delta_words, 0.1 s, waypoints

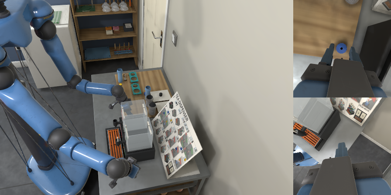R -26 994 537, 31 82 48, 84 0 -54, 0. L -83 1146 1024, 30 95 7, 21 0 -98, 48. Base. Camera 1194, 2 70 72, 100 -3 0

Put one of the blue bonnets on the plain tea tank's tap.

R up 1 open 1 L right 1 down 20 away 1 tipaway 0 B500501500
